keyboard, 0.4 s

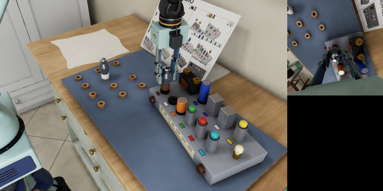R 74 463 633, 0 100 0, 92 0 40, 38. Base. Camera 600, 0 66 75, 100 0 0

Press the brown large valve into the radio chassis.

> f18 x10
